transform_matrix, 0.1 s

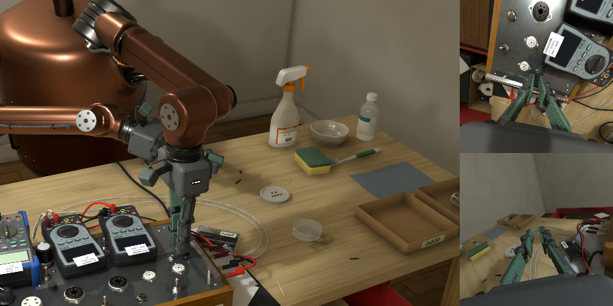R 435 516 937, 7 98 -17, 100 -7 0, 18. L 702 532 910, 0 0 -100, -70 -71 0, 13. Camera 1719 836 1659, -86 -19 -47, -25 97 7
right matrix: 0.012 0.998 0.066 0.435 0.173 -0.067 0.983 0.516 0.985 0.000 -0.174 0.937; gripper: 0.018
left matrix: 0.711 -0.703 0.001 0.702 -0.703 -0.711 0.003 0.532 -0.001 -0.003 -1.000 0.910; gripper: 0.013

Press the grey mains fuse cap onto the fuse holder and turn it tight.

right matrix: 0.012 0.998 0.066 0.435 0.174 -0.067 0.982 0.516 0.985 0.000 -0.175 0.937
left matrix: 0.711 -0.703 0.001 0.703 -0.703 -0.711 0.002 0.531 -0.001 -0.003 -1.000 0.907; gripper: 0.000
